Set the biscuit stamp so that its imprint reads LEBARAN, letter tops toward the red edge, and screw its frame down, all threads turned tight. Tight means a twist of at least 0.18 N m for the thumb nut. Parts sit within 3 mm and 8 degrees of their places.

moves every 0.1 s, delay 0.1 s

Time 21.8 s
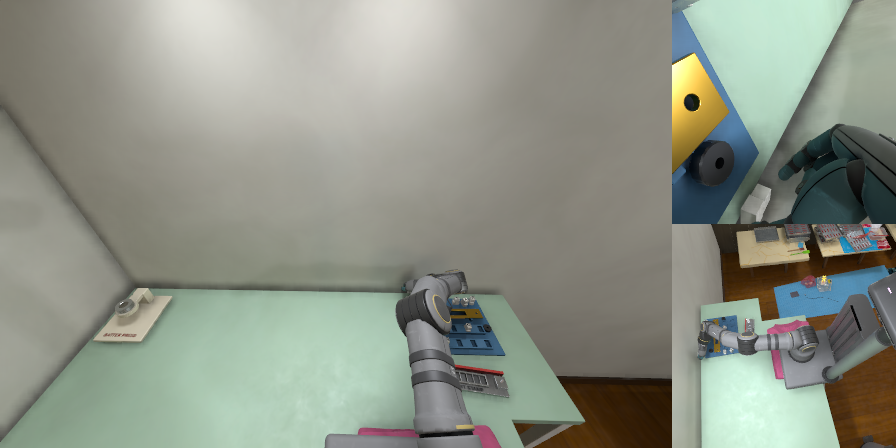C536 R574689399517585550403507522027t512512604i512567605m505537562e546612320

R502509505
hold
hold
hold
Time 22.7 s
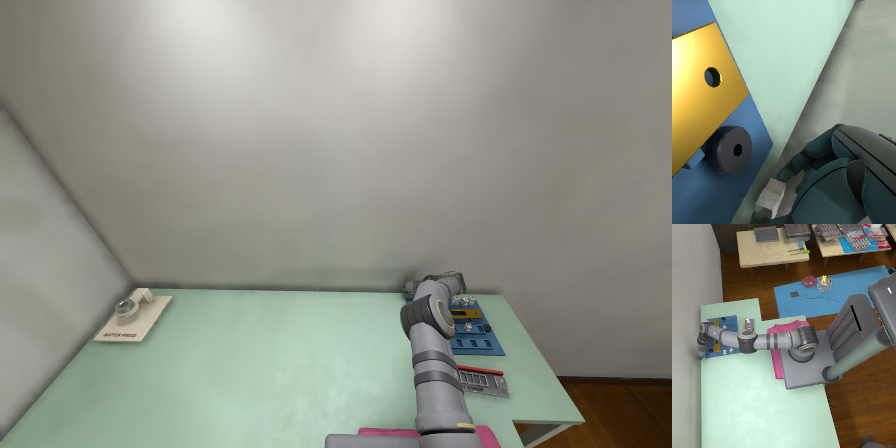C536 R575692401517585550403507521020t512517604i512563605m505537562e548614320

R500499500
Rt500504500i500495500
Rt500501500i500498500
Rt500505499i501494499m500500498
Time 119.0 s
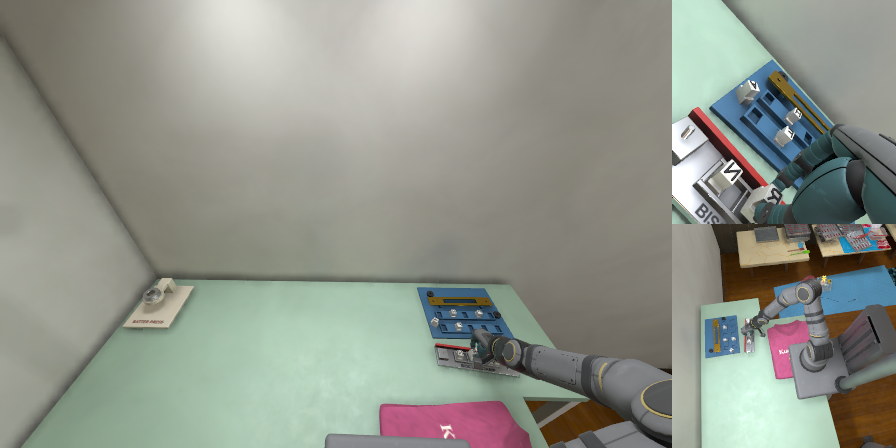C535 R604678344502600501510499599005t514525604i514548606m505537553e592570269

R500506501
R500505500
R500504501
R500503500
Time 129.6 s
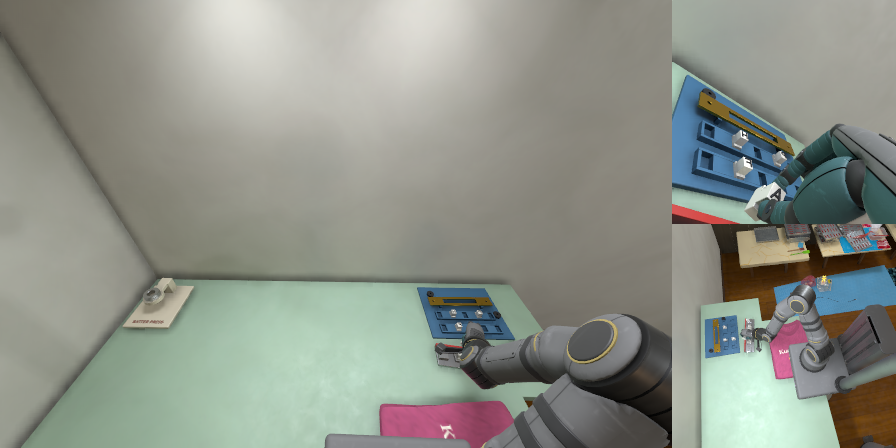C535 R597669348515596525550471581003t513529604i513552605m505538552e577561280

R505501495487483504500
R504502495488482505500
R504502495488482505500
R504503496490483505500
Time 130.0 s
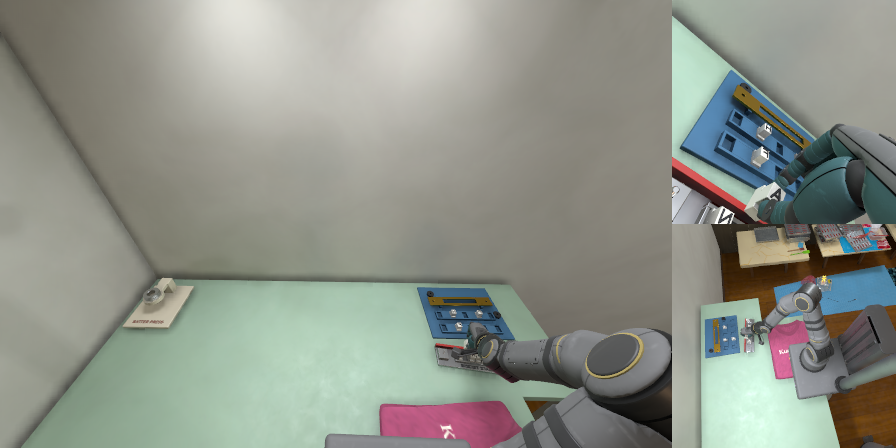C535 R598670345506599511531488594003t513529604i513552605m505538552e578560275

R503507497492487504500
R502511498495492503500
R501509500
hold
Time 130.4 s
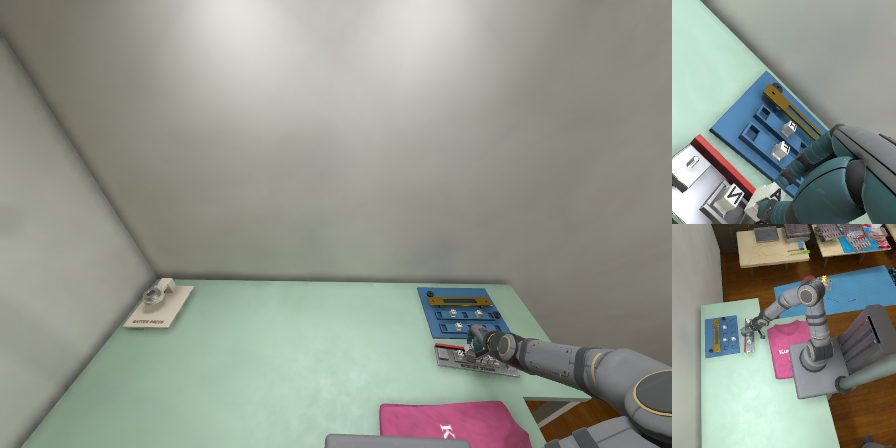C535 R599673344500600500514500599003t513529604i513552605m505538552e587566269

hold
R499500500
hold
R500501500501500500500
R500502500502500501500
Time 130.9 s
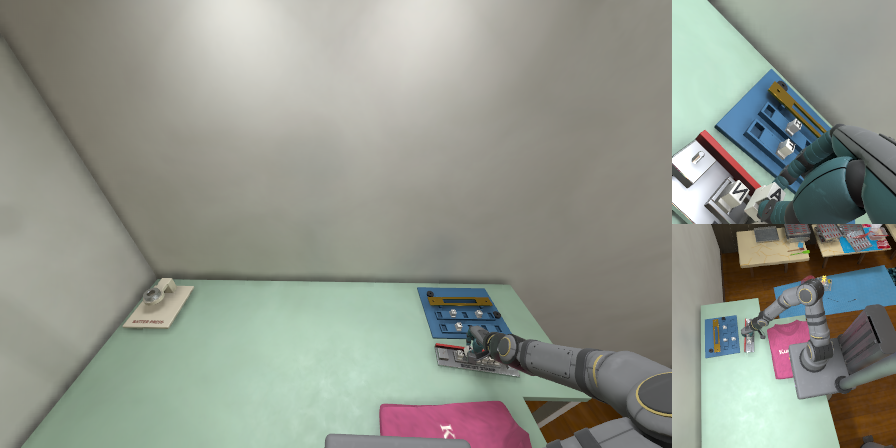C535 R600674343500600500513500599003t513529604i513552605m505538552e587566269

R500504500503501501500
R500505500
R500506501
R500506501
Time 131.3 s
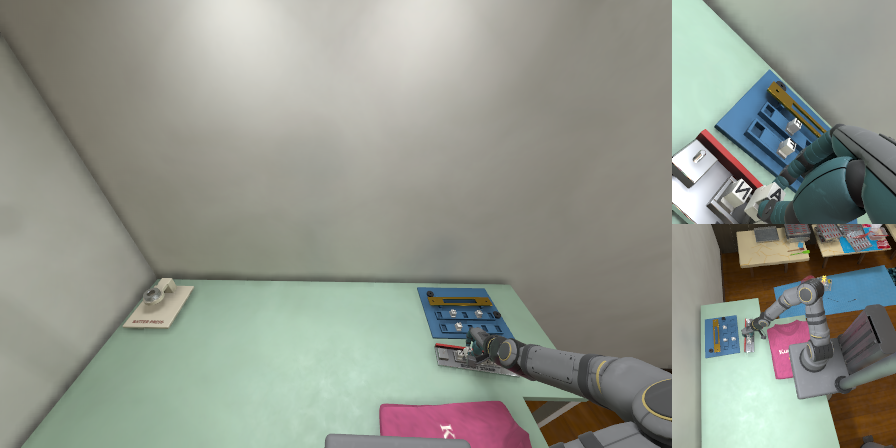C535 R599675343499600503514497599003t513529604i513552605m505538552e589568269

R500506501
R500506500
R500506500
R500506500t502510497
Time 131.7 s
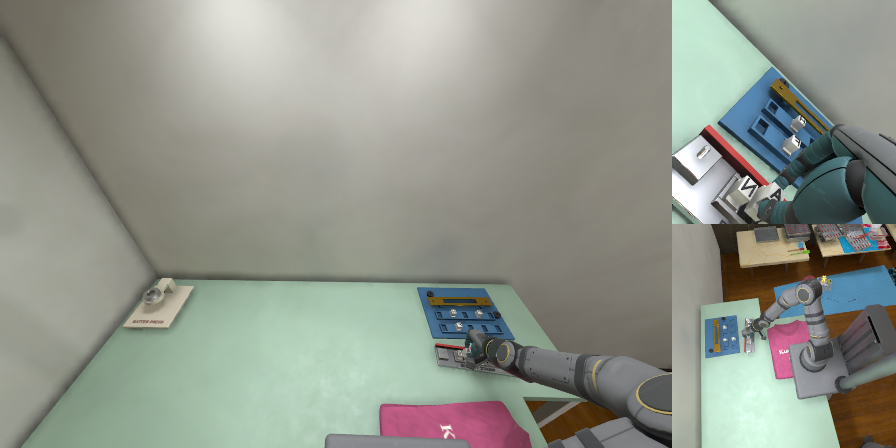C535 R600678344499600503514497599003t513529604i513552605m505538552e590569270

R500506501
R500506501
R500505501
R500505500
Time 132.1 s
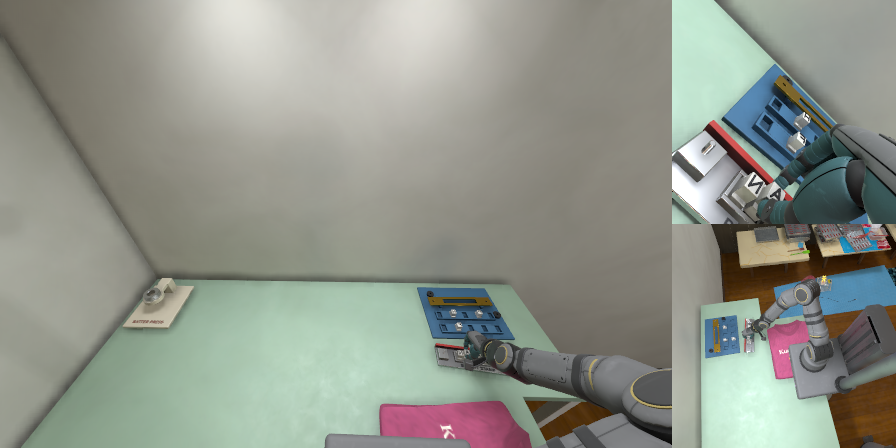C535 R600680344499600503514497599003t514529604i513551605m505538552e590570271

R500504500
R500503501
R500502501
hold
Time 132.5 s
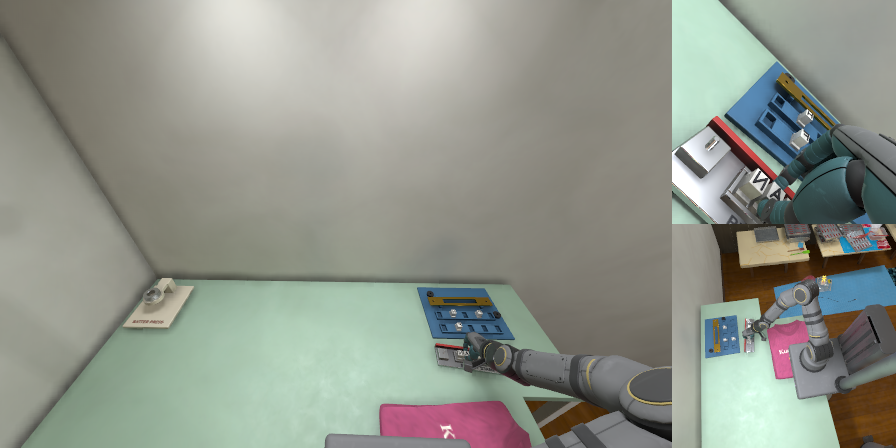C535 R600681344499600503514497599003t514529604i513552605m505538552e591571272

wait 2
Rt501505499i501495499
Rt500499500i500499500
Ri500501500
Rt500499500i500502500
Rt500498500i500502500
Rt500497500i500503500
Rt500491500i500508500m500499504
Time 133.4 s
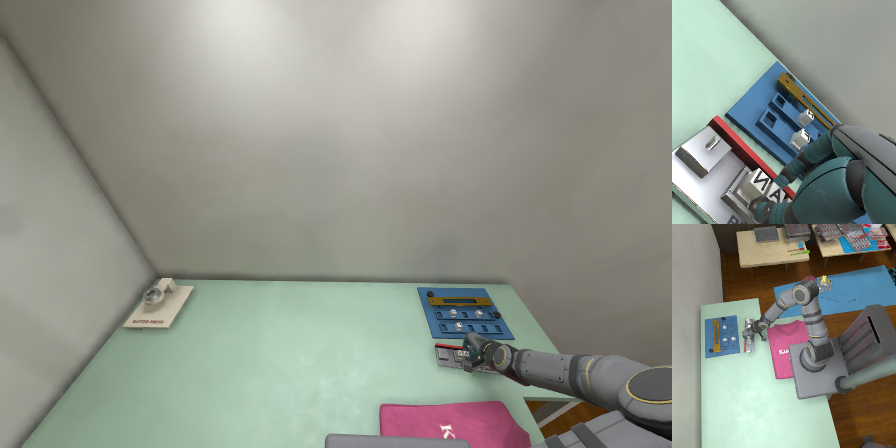C535 R600681344499600503514497599007t514527605i513554605m505538552e591571272

Rt500486500i500513500m500498506
Rt499483500i499516500m500499507
Ri499510500m500500505
Ri500505500m500500504
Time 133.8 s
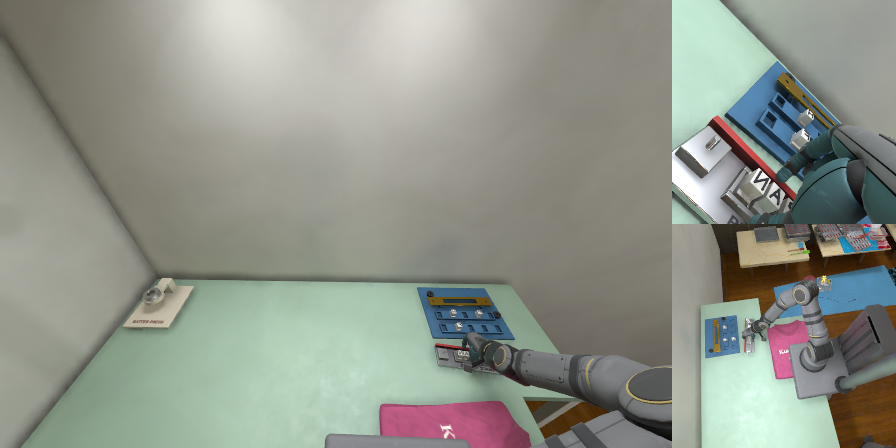C535 R600681344499600503514497599029t513511605i513569606m505536559e591571272

hold
hold
hold
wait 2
R500494500500499499500
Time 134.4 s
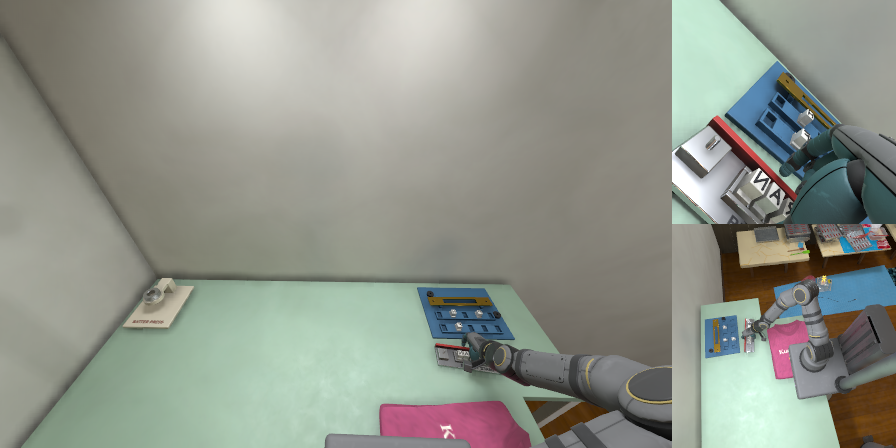C535 R600681344499600503514497599034t513507605i513571606m505536562e591571272

R500483501502499498500
R503475509506499496500
R507473523511498492500
R512477538516497489500
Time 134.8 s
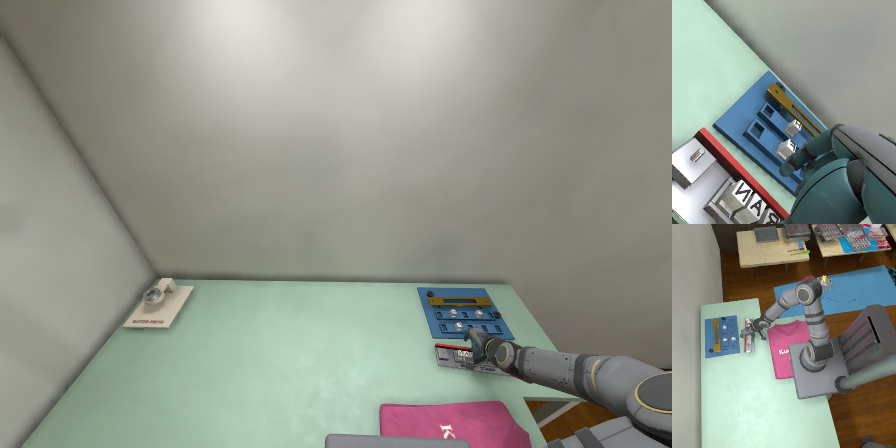C535 R600675346503600508513492599034t513507605i513571606m505536562e589568270

R515482550518496488500e508512515
R518489555516496489500e514521521
R519495558512497492500e515526526
R520502559504497496500
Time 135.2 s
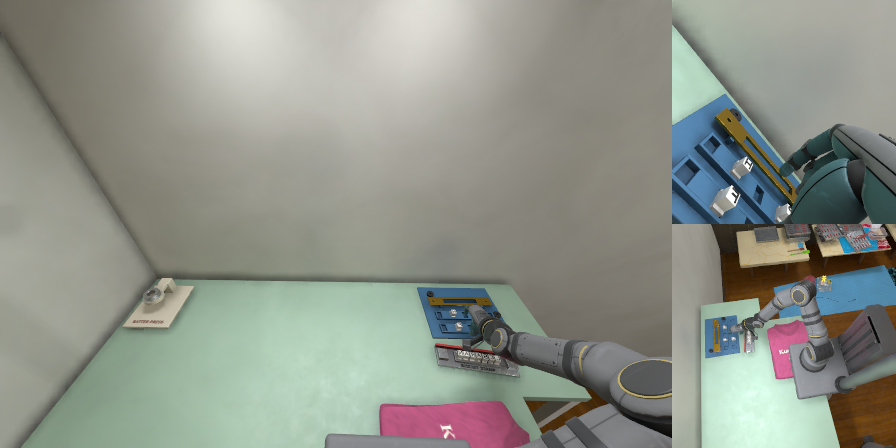C535 R606669365516595528505471595034t513507605i513571606m505536562e591571275

R520507560496497502500
R519511557489496506500
R517514551484496508500
R513517537481497509500
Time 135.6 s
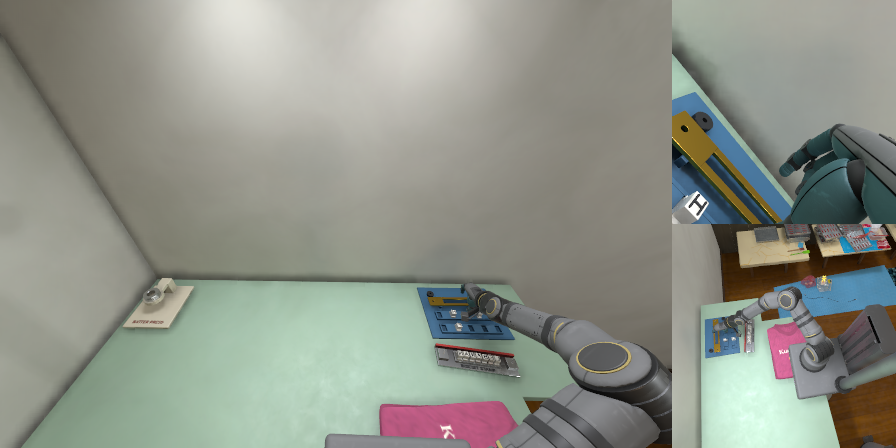C535 R613672386512597523502477597034t513507605i513571606m505536562e596584286

R508520522480497510500
R504517509484498508500
R501510503
hold
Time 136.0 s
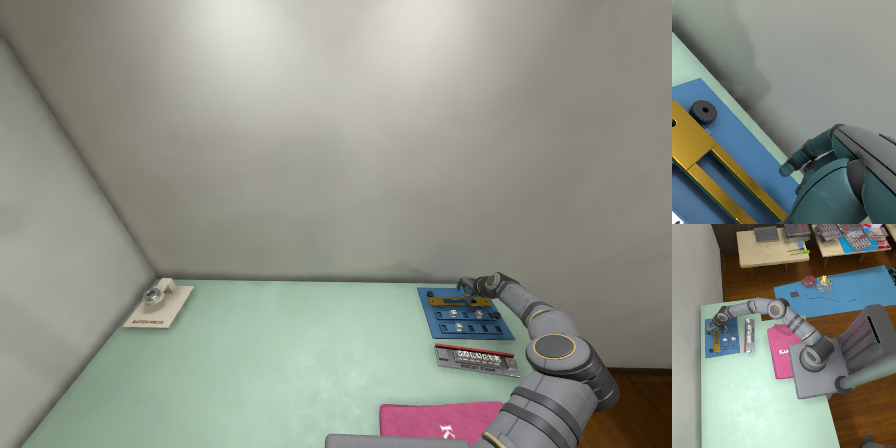C535 R615679393500600500499500600034t513507605i513571606m505536562e594601299

R500500500500500500500
hold
hold
R500506500t500502500i500498500
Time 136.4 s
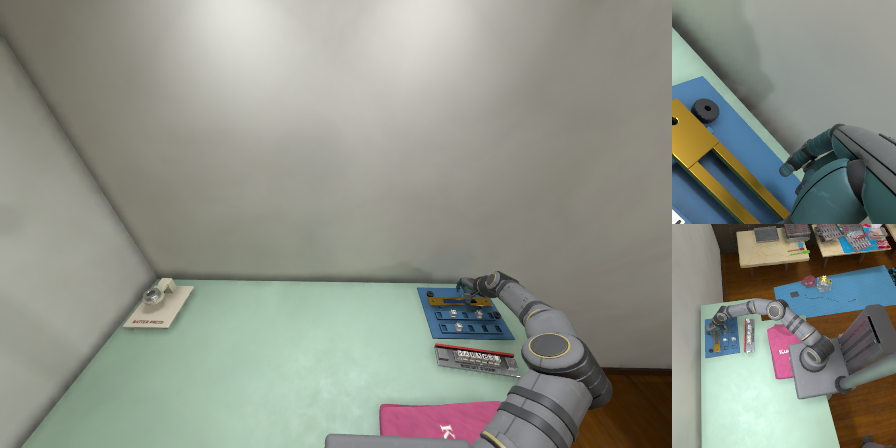C535 R616679394500600500499500600034t513507605i513571606m505536562e594602299

R500512499t500504500i500496500
R500516499t500504500
R500514500t500504500i500496500
R500508500t500504500i500495500
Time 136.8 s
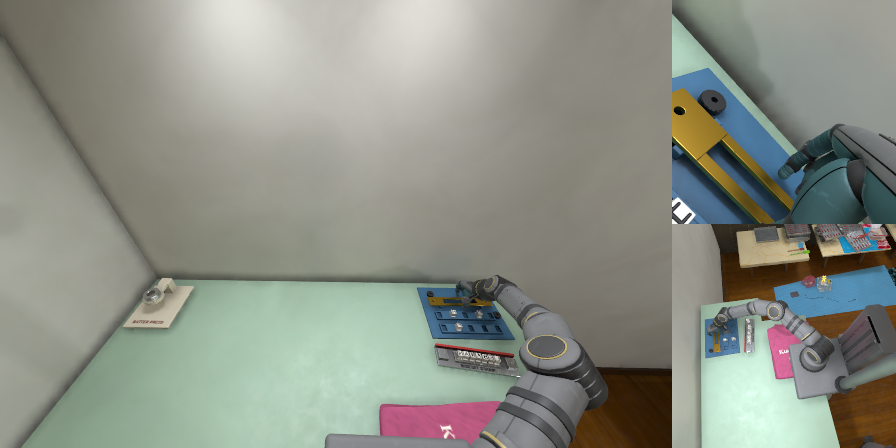C535 R616684393500600500499500600029t513510605i513567606m505536562e595605300

Rt500504500i500495500
Rt500504500i500494500
Rt500504500i500494500
Rt500505500i500499500
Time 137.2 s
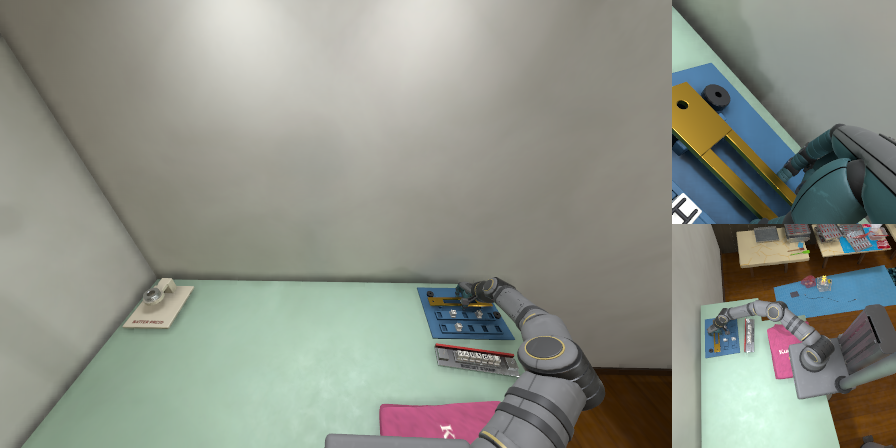C535 R616685393500600500499500600022t513515605i513561606m505536562e595605300

Rt500500499i500498500
Rt500506499i500492498
R500498500t501512497i502485496m500500498
R500489500t501517497i502482495m500500497
R499478498
R497468488500501500500m500500497
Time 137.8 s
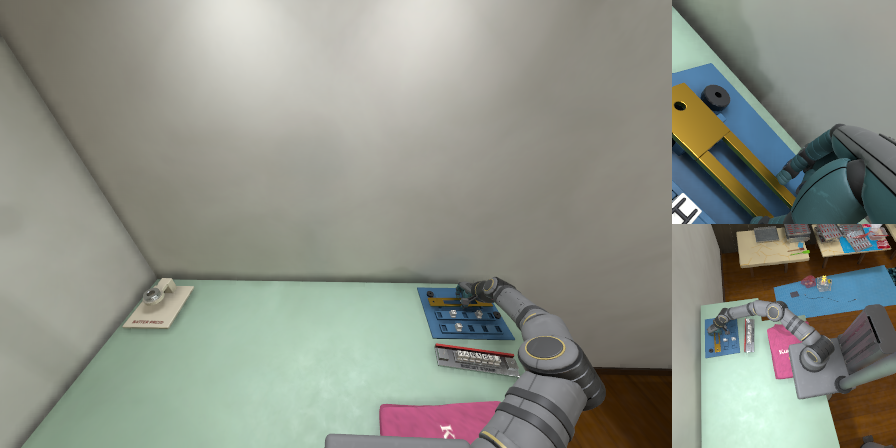C535 R616683393500600500499500600019t513516604i513559605m506536560e595603299

R496464475500503500500m500500497
R494469459500504500500t501517496
R492478447500504501500m500500497
R490488440499504501500
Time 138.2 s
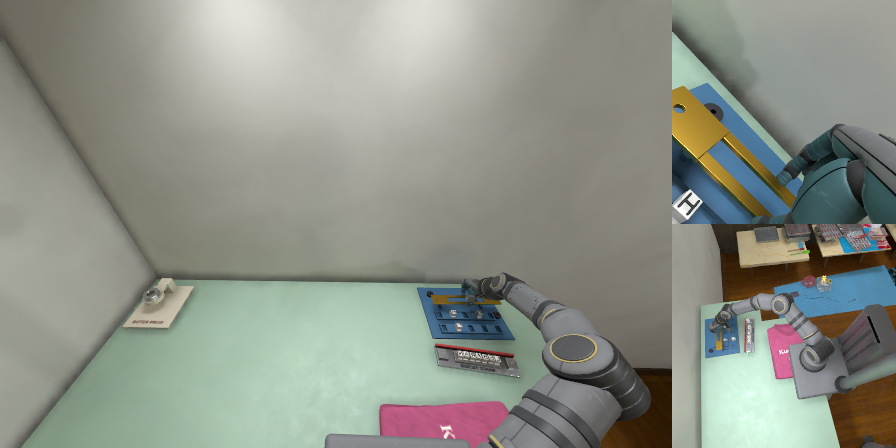C535 R614671383500600500503500600019t513516605i512559605m506536556e595586288

R489494438499504501500
R489501439499504500500m500501498
R490506440500504500500
R490510446500504501500
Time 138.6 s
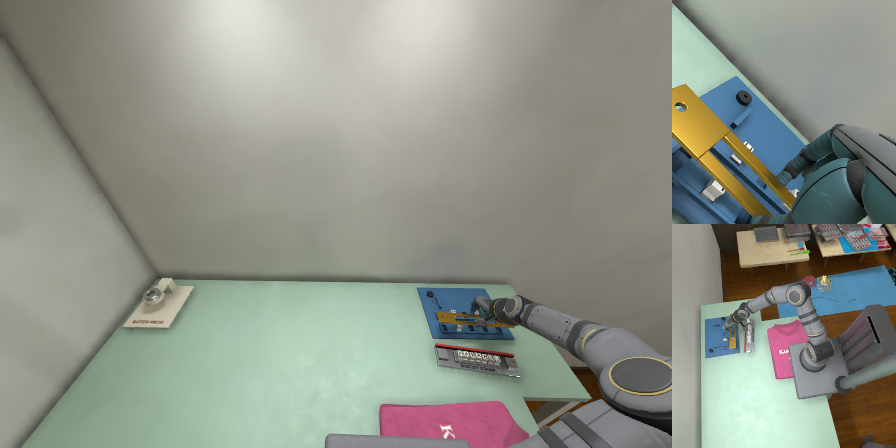C535 R611669362500600500508500600019t513516604i512559605m506537554e594575276

R492513453499504501500
R494515467
R497516481
R499511492500501500500
